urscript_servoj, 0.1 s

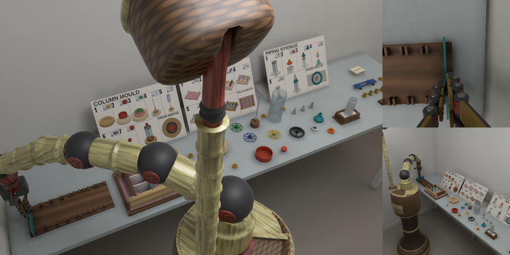R joints -23 68 16 40 0 56 48, 774 324 83, 0 0 -100, 42 91 0, 3. Torso joints 423. Base. Camera -242 515 1317, 46 -55 -69, -77 -64 0
servoj([-0.4097, 1.1805, 0.2859, 0.6905, 0.0019, 0.9714, 0.8454])
rq_move(249)
set_torso([0.423])
set_base([0.000, 0.000, 0.0000])

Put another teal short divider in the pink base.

servoj([-0.4100, 1.1689, 0.2862, 0.6969, 0.0025, 0.9770, 0.8450])
rq_move(255)
set_base([0.000, 0.000, 0.0002])
